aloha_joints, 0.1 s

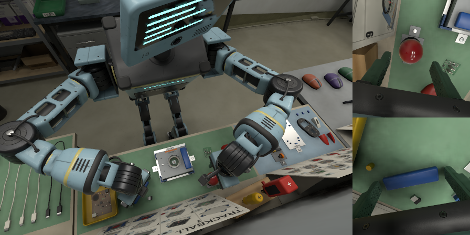R joints 136 42 -108 107 -84 77 19, 508 -197 20, 1 0 -100, -70 72 0, 107. L joints 134 24 -96 88 101 -89 -27, 552 93 90, -1 -1 -100, -100 1 1, 67. Torso joints 307. Base. Camera 639 -105 727, -50 17 -85, 29 96 3
[2.344, 0.414, -1.667, 1.537, 1.759, -1.549, -0.468, 0.61, 2.376, 0.728, -1.893, 1.863, -1.464, 1.352, 0.329, 0.97, 0.307, 0.000, 0.000, 0.000]

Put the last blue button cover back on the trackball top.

[2.344, 0.414, -1.667, 1.537, 1.759, -1.549, -0.468, 0.61, 2.365, 0.727, -1.897, 1.864, -1.477, 1.341, 0.333, 0.97, 0.307, 0.000, 0.000, 0.000]
